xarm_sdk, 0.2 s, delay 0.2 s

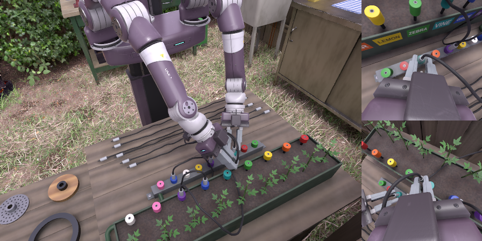R 631 15 148, 53 43 -73, 64 -77 1, 11. L 533 98 68, 58 -34 -74, -50 -86 0, 24. Base. Camera 920 -247 706, -66 25 -70, 42 91 -6
right.set_servo_cartesian([630.8, 15.0, 148.2, 179.1, -43.5, 40.4])
right.set_gripper_position(103)
left.set_servo_cartesian([533.1, 97.9, 67.7, 179.6, -42.4, -30.1])
left.set_gripper_position(217)
base.move(0.0, 0.0, 0.0)

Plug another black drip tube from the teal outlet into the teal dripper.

right.set_servo_cartesian([629.9, -7.3, 153.8, 179.2, -43.4, 40.4])
right.set_gripper_position(0)
left.set_servo_cartesian([533.3, 97.9, 67.6, 179.7, -42.4, -30.1])
base.move(0.1, 0.0, 0.0)
